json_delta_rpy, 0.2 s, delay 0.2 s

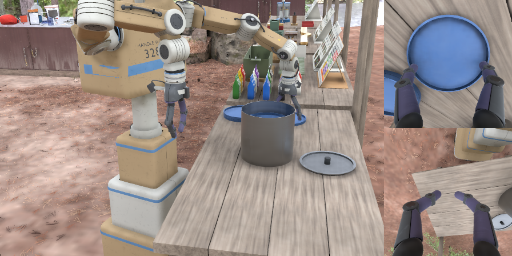R 345 -314 251, 0 0 -100, -8 100 0, 27, tips 0 -22 146, 0 21 146. L 403 559 30, 0 0 -100, 94 -35 0, 126, tips 0 73 146, 0 -72 147. Base. Camera 979 -1339 722, -46 81 -36, 87 48 -3

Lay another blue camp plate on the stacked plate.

{"right": {"position": {"x": -0.5, "y": -1.1, "z": -0.2}}, "left": {"position": {"x": -0.3, "y": -1.1, "z": -1.4}, "rotation": {"roll": 0.3, "pitch": 0.8, "yaw": 0.0}, "thumb": {"thumb_x": 0.0, "thumb_y": 4.7, "thumb_z": -3.2}, "index": {"index_x": 0.0, "index_y": -4.2, "index_z": -2.5}}}
